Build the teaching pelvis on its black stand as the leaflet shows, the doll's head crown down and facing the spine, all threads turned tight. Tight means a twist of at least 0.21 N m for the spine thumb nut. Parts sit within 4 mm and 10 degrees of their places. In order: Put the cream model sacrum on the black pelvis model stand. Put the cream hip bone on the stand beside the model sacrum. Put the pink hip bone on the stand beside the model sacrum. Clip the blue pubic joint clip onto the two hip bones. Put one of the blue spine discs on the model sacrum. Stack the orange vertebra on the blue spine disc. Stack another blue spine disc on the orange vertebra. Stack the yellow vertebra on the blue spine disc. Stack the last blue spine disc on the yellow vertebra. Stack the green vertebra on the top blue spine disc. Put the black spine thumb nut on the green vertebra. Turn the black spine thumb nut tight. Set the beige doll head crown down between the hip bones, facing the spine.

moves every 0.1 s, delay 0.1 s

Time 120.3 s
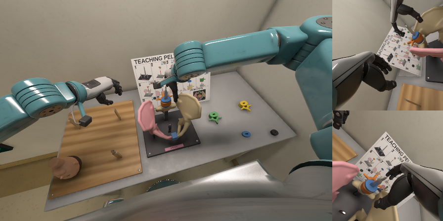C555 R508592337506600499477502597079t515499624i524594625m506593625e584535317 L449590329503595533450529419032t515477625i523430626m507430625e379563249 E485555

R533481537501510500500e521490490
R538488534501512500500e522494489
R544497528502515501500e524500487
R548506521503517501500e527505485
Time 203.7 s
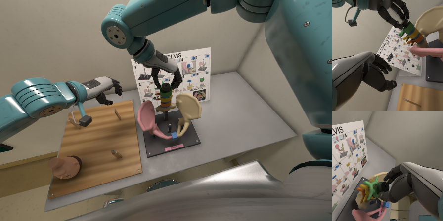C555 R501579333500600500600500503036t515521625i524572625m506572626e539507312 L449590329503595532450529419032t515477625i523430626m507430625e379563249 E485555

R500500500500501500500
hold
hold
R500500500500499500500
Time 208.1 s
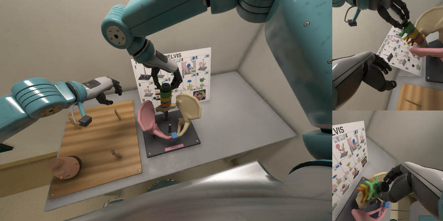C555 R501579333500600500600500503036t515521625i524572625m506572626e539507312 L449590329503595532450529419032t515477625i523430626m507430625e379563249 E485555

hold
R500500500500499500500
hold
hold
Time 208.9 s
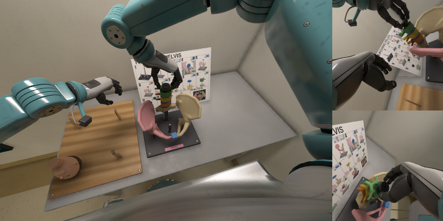C555 R501579333500600500600500503036t515521625i524572625m506572626e539507312 L449590329503595532450529419032t515477625i523430626m507430625e379563249 E485555

hold
hold
R500500500500501500500
hold
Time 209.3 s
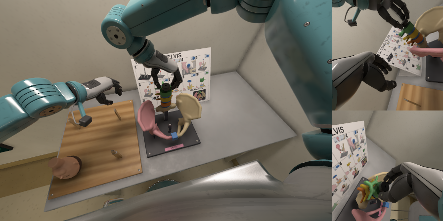C555 R501579333500600500600500504036t515521625i524572625m506572626e539507312 L449590329503595532450529419032t515477625i523430626m507430625e379563249 E485555

hold
R500500500500499500500
hold
R500500500
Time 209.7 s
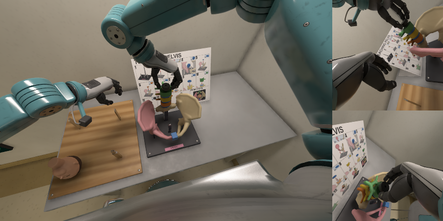C555 R501579333500600500600500503036t515521625i524572625m506572626e539507312 L449590329503595532450529419032t515477625i523430626m507430625e379563249 E485555

R500500500500501500500
hold
hold
R500500500500499500500
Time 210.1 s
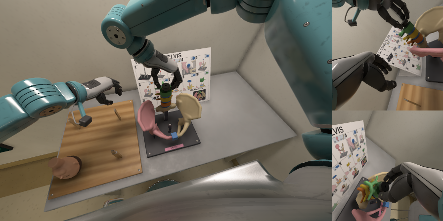C555 R501579333500600500600500503036t515521625i524572625m506572626e539507312 L449590329503595532450529419032t515477625i523430626m507430625e379563249 E485555

hold
hold
R500500500500501500500
hold
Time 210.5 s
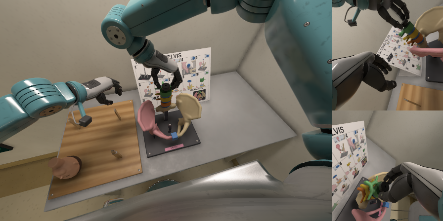C555 R501579333500600500600500503036t515521625i524572625m506572626e539507312 L449590329503595532450529419032t515477625i523430626m507430625e379563249 E485555

hold
R500500500500499500500
hold
hold
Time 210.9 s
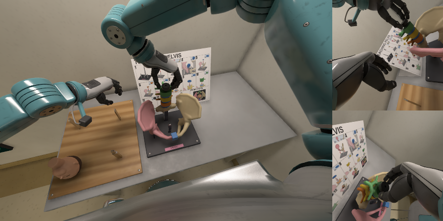C555 R501579333500600500600500503036t515521625i524572625m506572626e539507312 L449590329503595532450529419032t515477625i523430626m507430625e379563249 E485555

R500500500500501500500
hold
hold
R500501500500499500500
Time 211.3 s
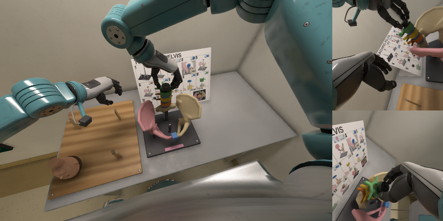C555 R501579333500600500600500503036t515521625i524572625m506572626e539507312 L449590329503595532450529419032t515477625i523430626m507430625e379563249 E485555

hold
R500500500
R500500500500501500500
hold
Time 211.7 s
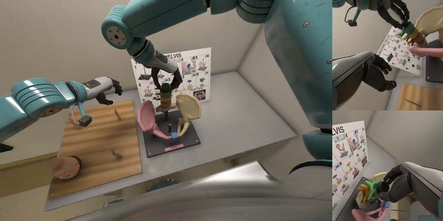C555 R501579333500600500600500504036t515521625i524572625m506572626e539507312 L449590329503595532450529419032t515477625i523430626m507430625e379563249 E485555

R500500500
hold
hold
R500500500500499500500
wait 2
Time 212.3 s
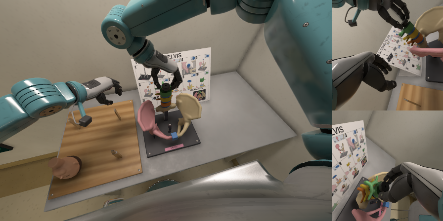C555 R501579333500600500600500503036t515521625i524572625m506572626e539507312 L449590329503595532450529419032t515477625i523430626m507430625e379563249 E485555

hold
R500500500500501500500
hold
hold
R500500500500499500500
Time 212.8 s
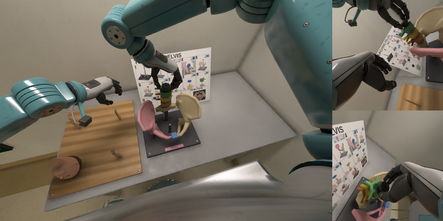C555 R501579333500600500600500503036t515521625i524572625m506572626e539507312 L449590329503595532450529419032t515477625i523430626m507430625e379563249 E485555

hold
hold
R500500500500501500500
hold
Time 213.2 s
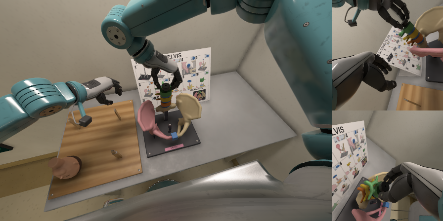C555 R501579333500600500600500504036t515521625i524572625m506572626e539507312 L449590329503595532450529419032t515477625i523430626m507430625e379563249 E485555

hold
R500500500500499500500
hold
hold
